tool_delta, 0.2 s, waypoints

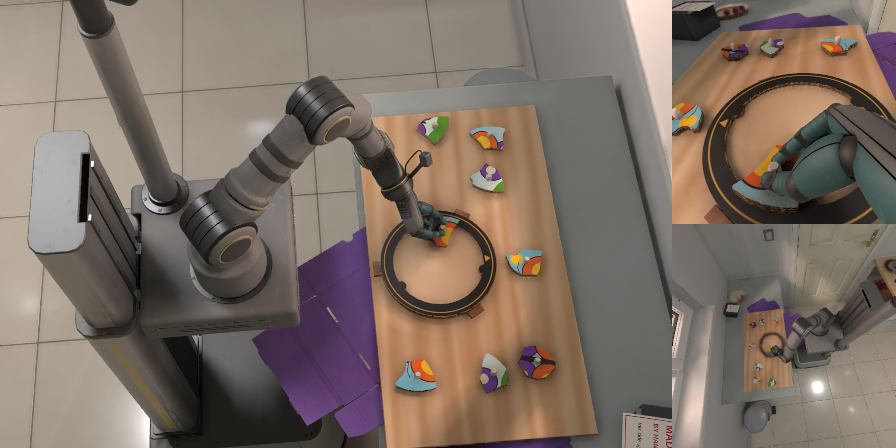R 154 1695 827, 73 68 6, -14 23 -96, 2, tips 13 29 105, 13 49 106, 6 37 59. Base. Camera 2503, -3 90 44, 100 3 0

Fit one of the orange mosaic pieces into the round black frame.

R511497490498501500498t501505499i500497499m500500500 B500500500
